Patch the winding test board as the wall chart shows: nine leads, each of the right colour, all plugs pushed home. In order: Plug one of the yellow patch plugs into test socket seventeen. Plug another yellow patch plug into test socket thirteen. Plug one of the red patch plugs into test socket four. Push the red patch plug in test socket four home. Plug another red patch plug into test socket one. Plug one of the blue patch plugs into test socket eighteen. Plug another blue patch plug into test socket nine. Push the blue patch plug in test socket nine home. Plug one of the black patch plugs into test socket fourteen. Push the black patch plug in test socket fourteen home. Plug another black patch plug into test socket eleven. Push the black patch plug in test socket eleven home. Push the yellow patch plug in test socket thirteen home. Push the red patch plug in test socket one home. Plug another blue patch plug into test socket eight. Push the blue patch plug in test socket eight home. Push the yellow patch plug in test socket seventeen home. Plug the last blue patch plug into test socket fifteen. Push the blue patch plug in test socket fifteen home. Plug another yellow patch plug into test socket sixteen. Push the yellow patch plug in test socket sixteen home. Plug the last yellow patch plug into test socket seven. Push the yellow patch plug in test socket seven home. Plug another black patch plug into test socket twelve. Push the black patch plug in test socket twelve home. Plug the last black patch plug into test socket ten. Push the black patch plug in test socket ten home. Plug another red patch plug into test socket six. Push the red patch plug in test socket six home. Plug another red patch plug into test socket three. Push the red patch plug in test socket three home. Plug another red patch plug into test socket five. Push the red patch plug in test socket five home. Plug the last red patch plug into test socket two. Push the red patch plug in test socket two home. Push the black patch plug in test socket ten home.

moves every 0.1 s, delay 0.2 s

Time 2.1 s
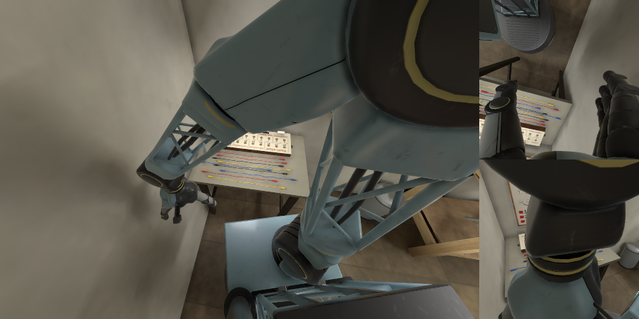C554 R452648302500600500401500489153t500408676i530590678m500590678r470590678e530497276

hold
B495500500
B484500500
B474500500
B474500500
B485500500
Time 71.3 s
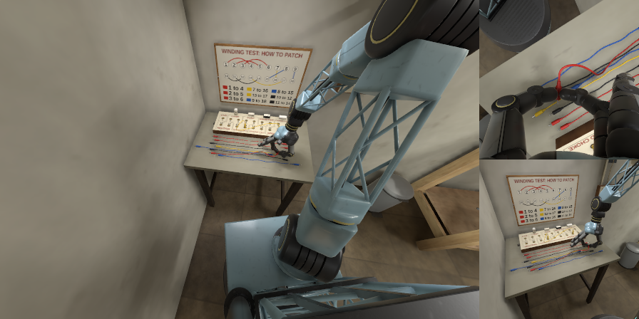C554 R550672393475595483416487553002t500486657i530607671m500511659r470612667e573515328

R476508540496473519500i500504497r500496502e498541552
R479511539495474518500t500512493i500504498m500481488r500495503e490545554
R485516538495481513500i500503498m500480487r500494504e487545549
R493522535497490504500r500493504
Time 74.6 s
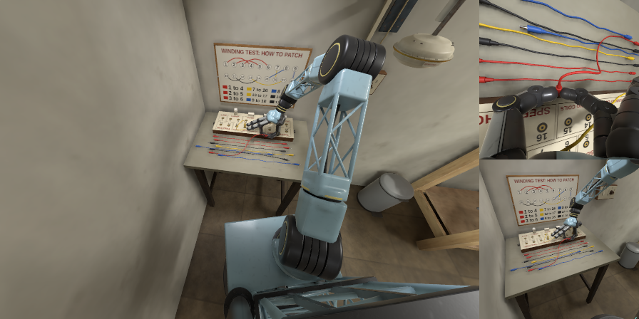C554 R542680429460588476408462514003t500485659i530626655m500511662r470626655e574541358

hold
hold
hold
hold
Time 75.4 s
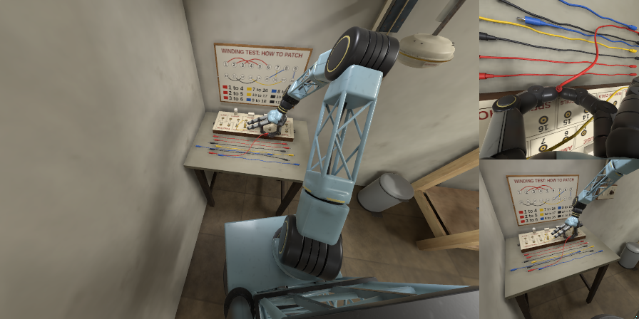C554 R543680430460590483409462514002t500486658i530626655m500511662r470626655e574539356

hold
hold
hold
hold
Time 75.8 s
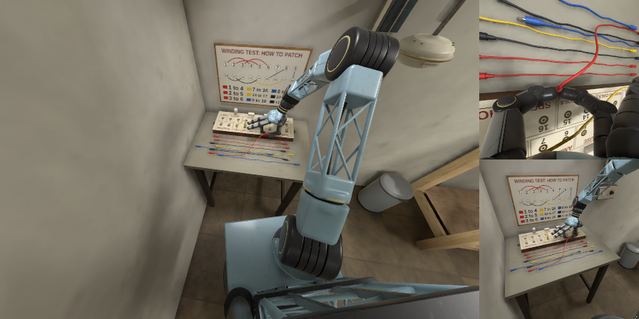C554 R543680430460590483409462514002t500486658i530626655m500511661r470626655e574539356

R500500501501500500500
R500500501505502500500
R500499502510504499500
R501498503512505499500
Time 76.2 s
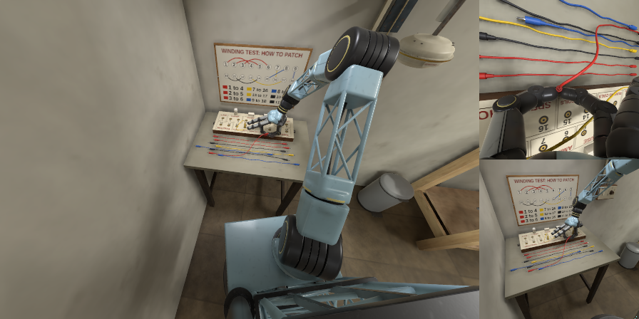C554 R543680430460590486409462514002t500486658i530626655m500511662r470626655e575538355

R501498502512505499500
R501498501507503499500
hold
hold
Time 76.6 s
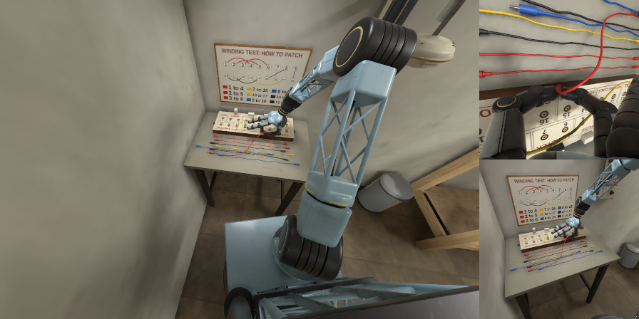C554 R543679431461592501409461514003t500486659i530626655m500511662r470626655e576532349

hold
hold
R501493494501500499500
R501483489502499499500
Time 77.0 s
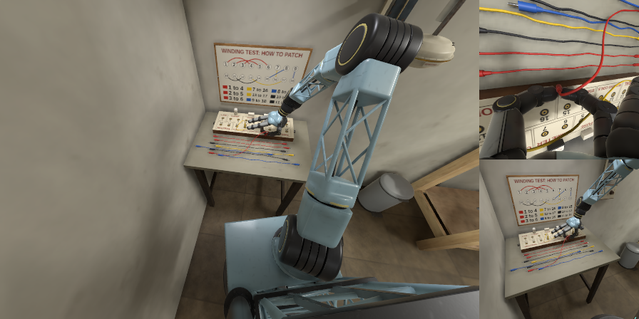C554 R543679431461592502409461514003t500486659i530626655m500511662r470626655e576532349

R494474487501490500500
R485470491499479501500
R477470497496469502500e491503507
R472471502494462502500
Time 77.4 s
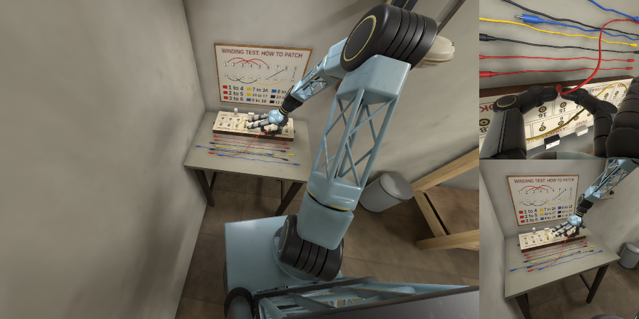C554 R541671427462592500408462504003t500486659i530626655m500511662r470626655e574527343

R467476509493459501500
R465481516493458500500
R462487526495457497500
R461493536497457495500
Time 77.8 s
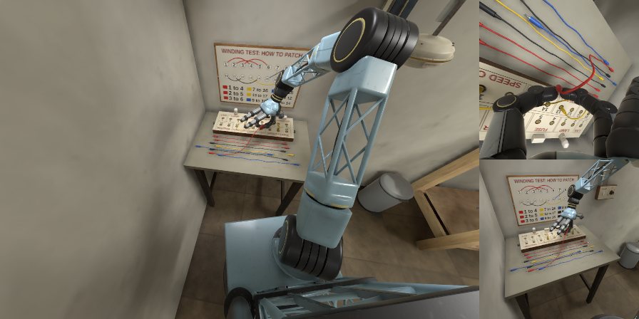C554 R529659428467591473420458457003t500486659i530626655m500511662r470626655e568535354

R458496540500456494500
R458498542504456492500
R463501545508459489500
R470508548511465486500
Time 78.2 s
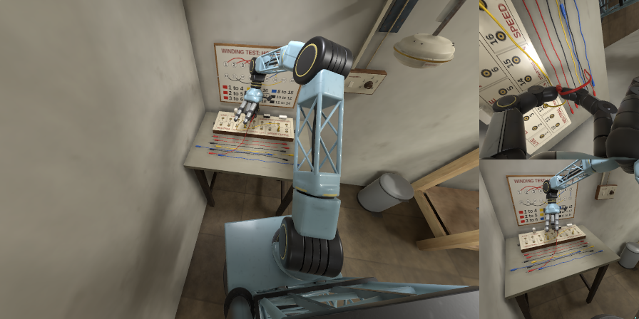C554 R511656445502592460467463413003t500486659i530626655m500511662r470626655e548554370

R484519544515478486500
R496528535518491488500
R503528523516498492500
R502523513512499496500
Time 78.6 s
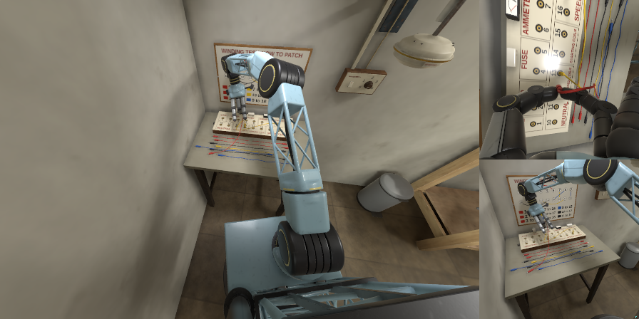C554 R505661463528594479494480402003t500486659i530626655m500511662r470626655e531564375

R501514505508499499500
hold
hold
hold
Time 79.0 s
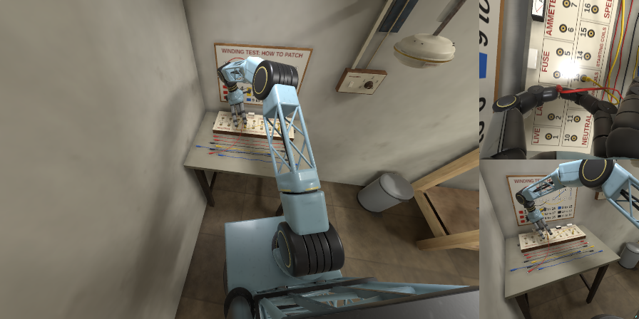C554 R505669468532594494494495400003t500486659i530626655m500511662r470626655e529563374

R500490500
R502481500500500499500
R510482501497500497500
R518492501495500495500
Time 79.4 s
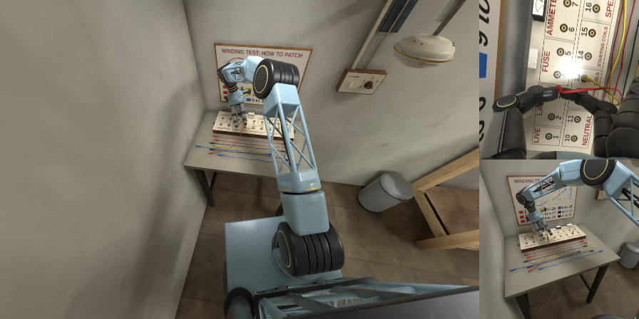C554 R505667468533594494494496400003t500486659i530626655m500511662r470626655e529561373

R515509501496500496500
R506519500
R501525500
R500525501
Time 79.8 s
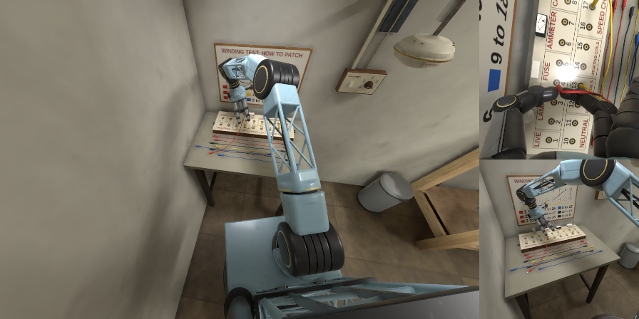C554 R511667468537592489494491401003t500486659i530626655m500511662r470626655e529565375

R500519500
R500514499
R500510500
R500507500
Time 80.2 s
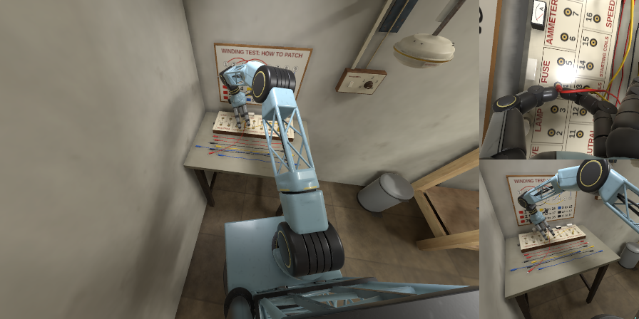C554 R511675468538592489494491401003t500486659i530626655m500511662r470627655e528569377

hold
R500501500
R500501500
hold
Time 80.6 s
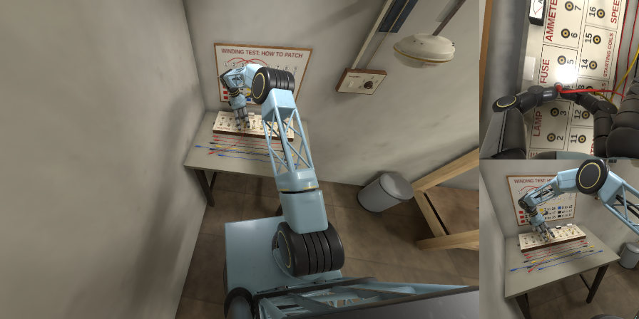C554 R511678468537592489494491401003t500486659i530626655m500511662r470627655e528570377

R500501500
R500504500
R500506500
R500508500
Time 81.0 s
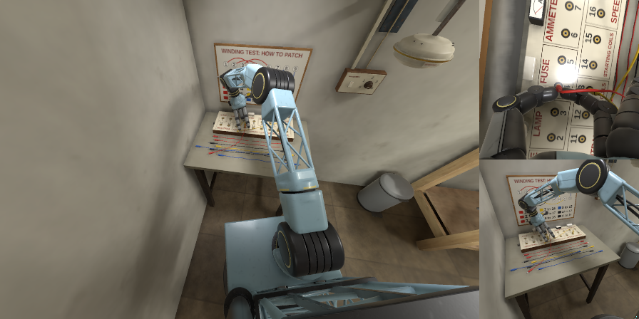C554 R511678468537592489494491401003t500486659i530626655m500512662r470627655e528570377

R500510500
R500510500
R500512500
R500512500
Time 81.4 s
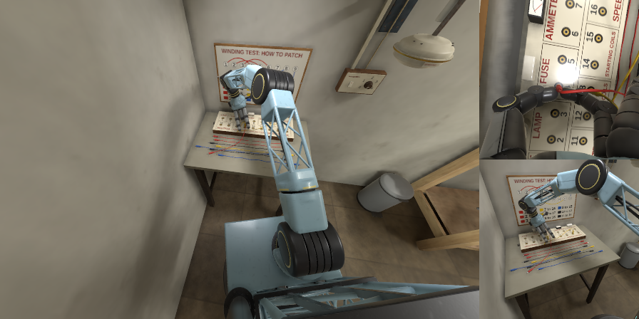C554 R511680469538592490494491401003t500486658i530626655m500512661r470627655e528571378

hold
hold
hold
hold
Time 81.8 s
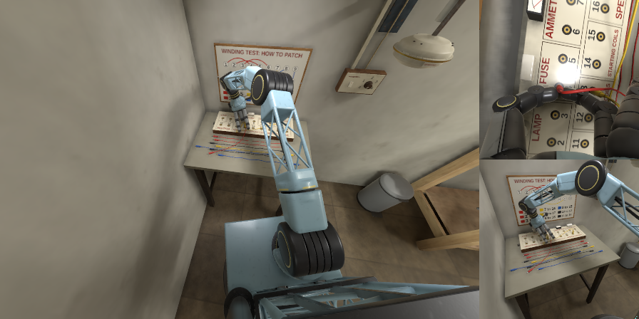C554 R511681468538592489494491401003t500486658i530626655m500512661r470627655e528572378

R500503500t500497500i500498502m500502498r500497502
Rt500493501m500506498r500497503
Rt500491501m500509498
R500500500t500493501r500498502
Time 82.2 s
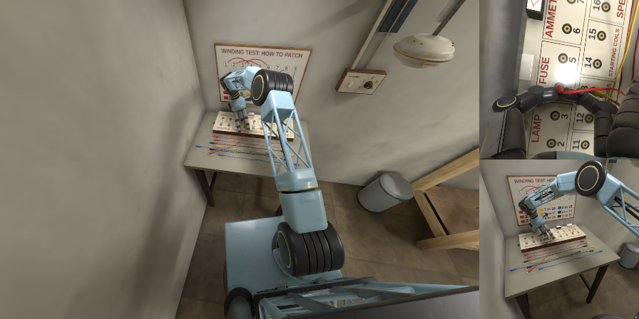C554 R511682468538592489494491401004t500486657i530626656m500513661r470625656e528572378

Rt500494501m500502501
R501500500
R502494499498500501500
R502487499496500501500m500499500
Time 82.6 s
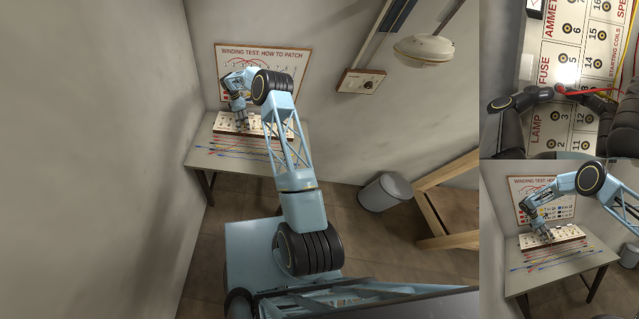C554 R511682468537592489494491401018t500478658i530625657m500520660r470624658e528571378

R503483499495501501500t500501500
R503485499496501501500t500502500r500501499
R503491499498500501500
hold
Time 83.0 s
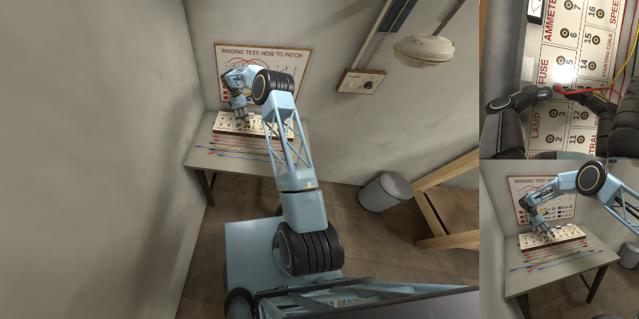C554 R512677468536592484494485401019t500477658i530625657m500519660r470623658e529572378

hold
hold
Rt500503500m500496500
Rt500505500m500495500
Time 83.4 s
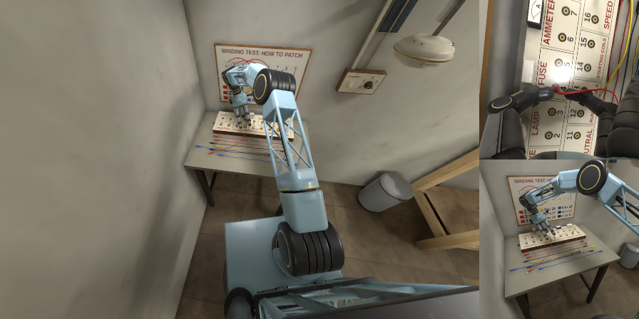C554 R512675467535592483494484401017t500479658i530625657m500519660r470624657e530571378

Rm500495500
Rt500504500m500495500
Rt500504500m500495500
Rt500504500m500495500
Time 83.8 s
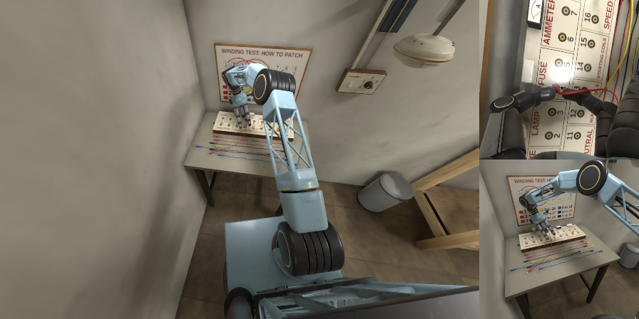C554 R512675467535592483494484401007t500483658i530625657m500513660r470624657e530571378

Rt500499499m500499499
Rt500505496i500498501m500490494r500497502
Rt500511493i500495504m500482489r500493506
Rt500515491i500493506m500477485r500492506
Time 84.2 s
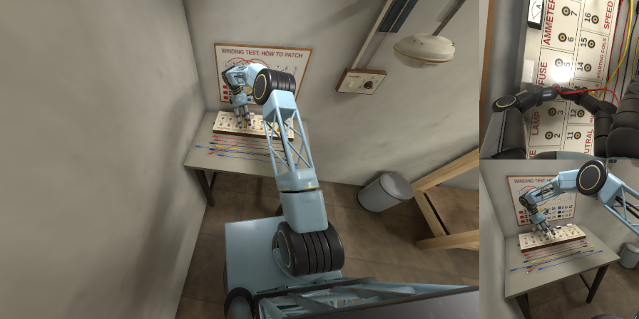C554 R512675467535592483494484401004t500484658i530624658m500511660r470623658e530571378

Ri500492506r500492506
Rt500516490i500492506r500492506
R500501499499500500500i500492506m500478485r500492505
R500504499i500492505r500492505
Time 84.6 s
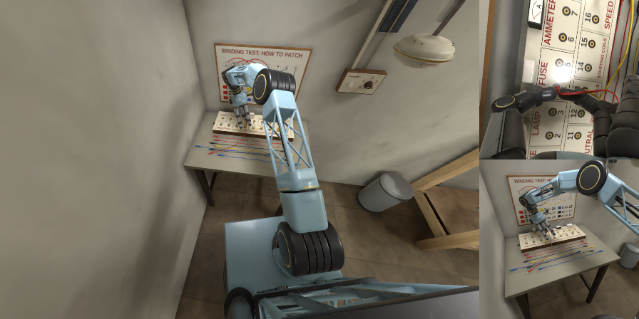C554 R512675468535592484494485401002t500484658i530616664m500509660r470615664e530571378

R500507499i500492505r500492505
R500509498i500492505r500492505
R500511498t500516491i500492505r500492505
R500513498i500493504r500492504
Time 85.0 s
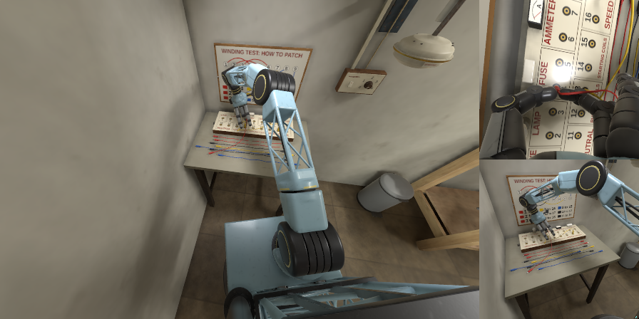C554 R512676468535592484494485401002t500484658i530605671m500510660r470606670e529572379

R500511498r500491504
hold
hold
Ri500498501
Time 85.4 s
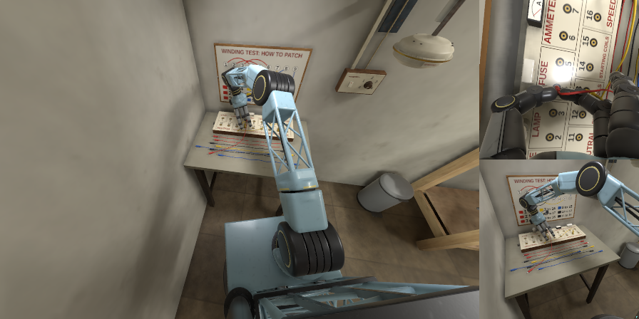C554 R512677468535592484494485401002t500484658i530599675m500510660r470598674e529572379

hold
hold
hold
R500506498r500499501
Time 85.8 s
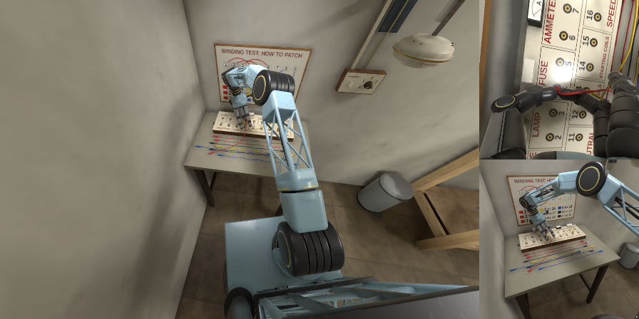C554 R512677468535592484494485401002t500484658i530597676m500510659r470596675e529572379

R500504498t500511494i500506497m500484490r500505498
R501503498t500501498i500515491m500498496r500518490
Rt500494500i500523484m500509500r500521487
Rt500493500i500520486m500512501r500520487
R500500499500500500500t500492501i500514489m500512502r500514489
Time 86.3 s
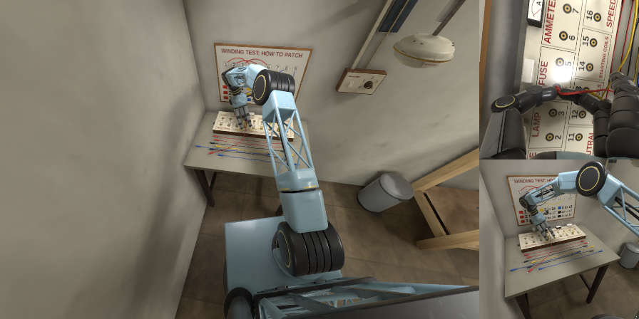C554 R512677467535592483494484401005t500483657i530611668m500511658r470611668e530572379

R498492501506500500500t500496500m500505501
R497484503512500499500t500499500
R496476503517500499500i500504497r500505496
R495469505520500501500r500505496
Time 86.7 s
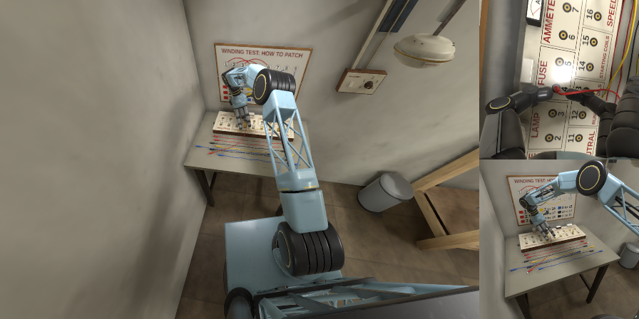C554 R511674468536593491494493400021t500477657i530621660m500521660r470620661e530566376

R494456507518499505500i500503497
R493444507513498509500
R486444497509496512500
R475452481505493513500
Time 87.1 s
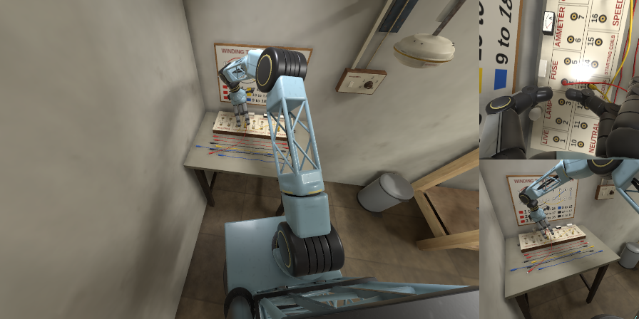C554 R509656471530594515494518402021t500477658i530625657m500521660r470624657e533545364

R465473460499491510500
R458496444494491507500
R456508436492491505500
R456508434491490504500
